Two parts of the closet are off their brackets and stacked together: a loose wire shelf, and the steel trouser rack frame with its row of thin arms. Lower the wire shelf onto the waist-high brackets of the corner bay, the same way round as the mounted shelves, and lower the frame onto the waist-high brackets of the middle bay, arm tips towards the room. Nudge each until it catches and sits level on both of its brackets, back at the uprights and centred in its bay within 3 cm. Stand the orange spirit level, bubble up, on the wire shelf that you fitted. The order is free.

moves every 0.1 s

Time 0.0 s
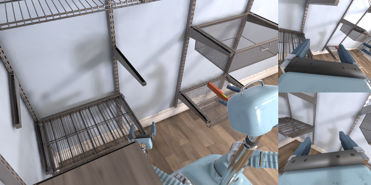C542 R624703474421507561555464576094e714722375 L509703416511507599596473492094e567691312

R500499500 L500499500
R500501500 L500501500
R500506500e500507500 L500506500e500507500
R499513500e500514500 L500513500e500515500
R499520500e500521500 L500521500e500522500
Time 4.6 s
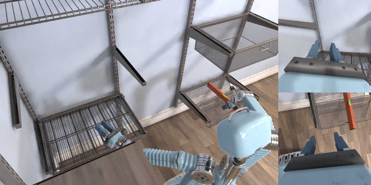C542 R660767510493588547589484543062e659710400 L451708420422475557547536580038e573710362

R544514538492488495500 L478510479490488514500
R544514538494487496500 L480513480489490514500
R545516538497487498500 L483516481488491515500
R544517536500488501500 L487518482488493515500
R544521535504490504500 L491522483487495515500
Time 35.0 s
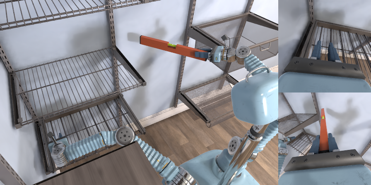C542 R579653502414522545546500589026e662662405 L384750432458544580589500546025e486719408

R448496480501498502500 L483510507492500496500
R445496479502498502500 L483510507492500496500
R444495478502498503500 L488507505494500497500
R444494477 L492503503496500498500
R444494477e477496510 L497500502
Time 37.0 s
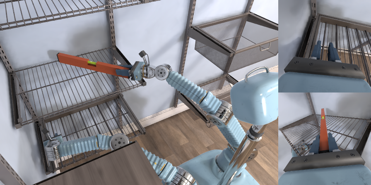C542 R475656465407519530531500595026e596674410 L377755435461554575589500546025e480724401

R481507494500498501500
R490506497501499500500
R497503499
R499501500500500501500
R499501500
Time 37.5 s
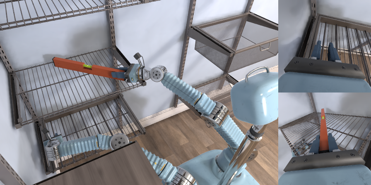C542 R471658464407521529530500596026e591678412 L377755435461554575589500546025e480724401

hold
hold
R499500500500500500524
R499499500
R501496500
R503495499
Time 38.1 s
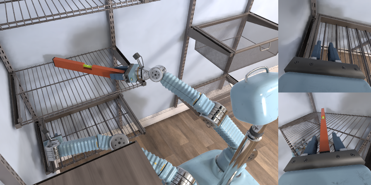C542 R470659464407521529530500596050e590679412 L377755435461554575589500546025e480724401

R508495497
R515495496
R527491491
R538489488
R548491486500499500500
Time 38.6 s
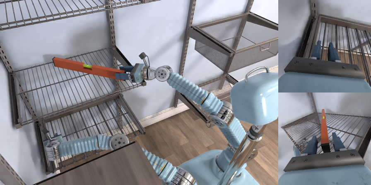C542 R479656461406521529529500596050e599672407 L377755435461554575589500546025e480724401

R553496486499497500500
R556506487498493499500
R556515488498489499500e571478519
R557521490498487498500e574485531
R558523489497486498500
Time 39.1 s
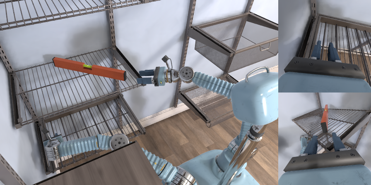C542 R505660455404521517518502598050e633660410 L377755435462554575589500546025e480725401

R558524489497485498500
R558525490497485499500
R557526492497486499500
R556529494496487499500
R554533500496490498500
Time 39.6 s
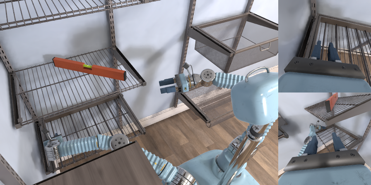C542 R532673451403523493495507600050e665665429 L377755435461554575589500546025e479725401

R549538507495494498500
R538542517494500499500
R526546526493506499500
R510545534493513499500
R498543538493517499500
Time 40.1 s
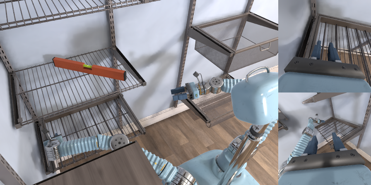C542 R548695460403523494498517599050e682676442 L377755435461554575589500546025e479725401

R487539540494520499500
R482536540495521498500
R476534537496522497500e468507535
R472534534496522497500e459505534
R467534531497521496500e449506533
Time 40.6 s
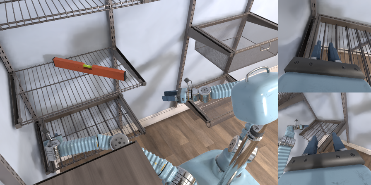C542 R537714478407527524531525592050e670680459 L377755435461554575589500546025e480725401

R463534528498521495500
R458534525498521494500
R455533520499520493500
R452532515499519492500
R450530511500518491500
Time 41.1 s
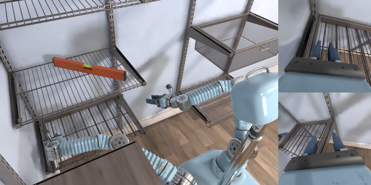C542 R517732489422538551561522576050e638687473 L377755435461554575589500546025e480725401

R449528508500516490500
R449527505501515490500
R449525504501514491500
R448525503501515491500
R449523503500514491500
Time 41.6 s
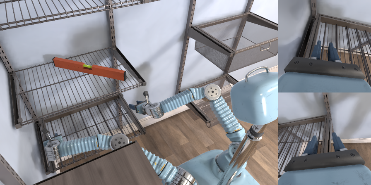C542 R491746492445549568580509559050e601700469 L377755435461554575589500546025e480724401

R452522501500513491500
R464516501501510494500
R477510501501507497500
R489502502
R496498502500502500500
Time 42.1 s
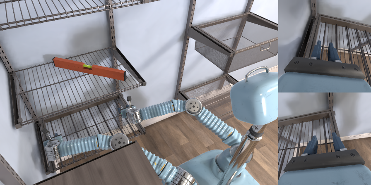C542 R475755492461554575588500547050e578714455 L377755435461554575589500546025e480724402

hold
hold
R501497501500500501500
R501499502500500501476 L501499501
R500502504 L499501503
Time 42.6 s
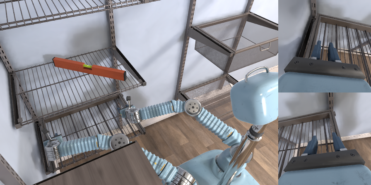C542 R475755492461554575589500546049e578714455 L377755435461554575589500546025e480724401

R498507508 L497506507
R495512513 L495512511
R493517516 L494517515
R493518517 L493519516
R494517513 L494516513
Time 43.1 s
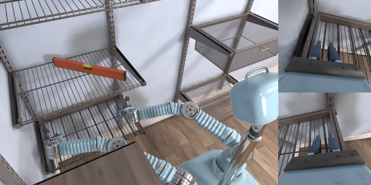C542 R472762498461554575589500546026e575720455 L374762441462554575589500546025e477730399

R497513508 L497513507
R499508504 L499508503
R500504502 L500504501
R500502501 L501501501
hold
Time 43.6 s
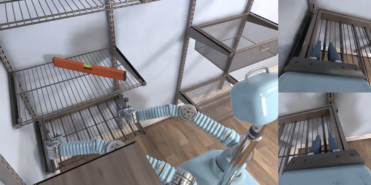C542 R471767501461553575589500546026e573724455 L373766443461554575589500546025e476733398

hold
hold
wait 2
R503499499
hold
hold
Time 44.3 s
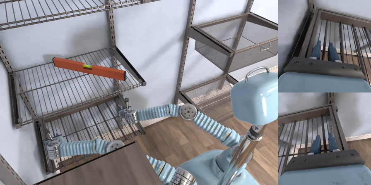C542 R471767501461553575589500546026e574724455 L373766443461554575589500546025e476733398

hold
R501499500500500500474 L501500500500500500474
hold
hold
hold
